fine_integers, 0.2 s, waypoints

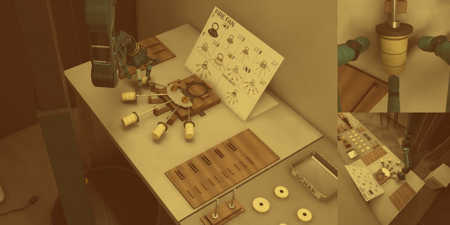R 237 238 42, 4 -2 -100, -92 -38 -3, 74, tips 0 -45 153, 39 23 152, -39 23 153. Base. Camera -49 -1200 1324, 20 67 -71, 96 -27 1
23700,23793,4197,-26095,17408,-762,7399,0,-4529,15258,3923,2265,15245,-3923,2265,15264,0,0,0

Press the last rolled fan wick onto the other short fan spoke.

23576,23851,7989,-26026,17490,-612,7467,0,-4556,15261,3956,2276,15245,-3967,2282,15268,10,0,-1
